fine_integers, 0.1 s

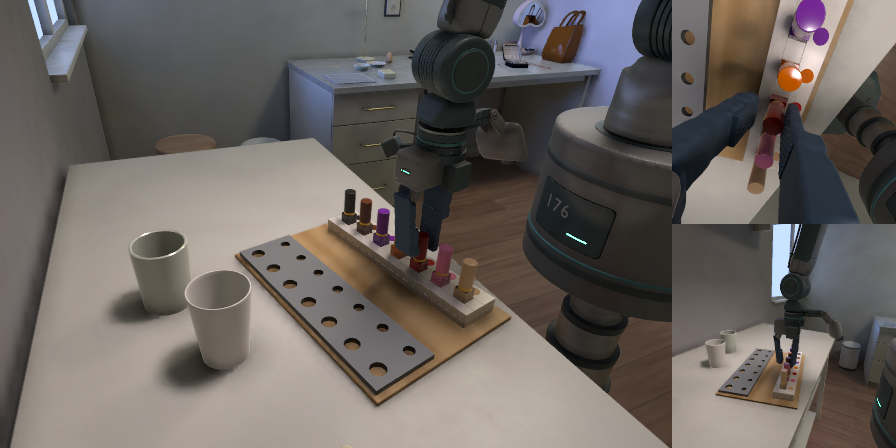R 442 5 75, 0 0 -100, -96 -29 0, 28. Base. Camera 765 482 419, -31 -81 -50, -94 34 3
44181,528,7477,25222,-18712,-45,2767,0,0,0

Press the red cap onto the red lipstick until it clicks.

44177,528,7445,25222,-18716,-38,3254,9,0,-2
